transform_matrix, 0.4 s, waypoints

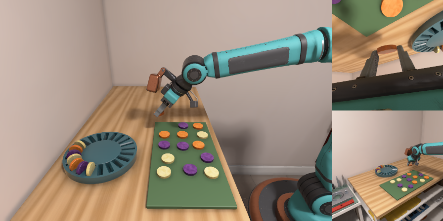R 746 -168 109, 54 -21 -81, 37 93 0, 42. Base. Camera 757 516 455, -5 -89 -45, -100 5 1
matrix: -0.757 0.366 0.542 0.746 0.299 0.931 -0.211 -0.168 -0.582 0.003 -0.814 0.109; gripper: 0.042
base: 0.000 0.000 0.000

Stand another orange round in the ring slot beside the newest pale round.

matrix: -0.618 0.736 0.277 0.780 0.673 0.677 -0.296 -0.128 -0.405 0.003 -0.914 0.126; gripper: 0.039
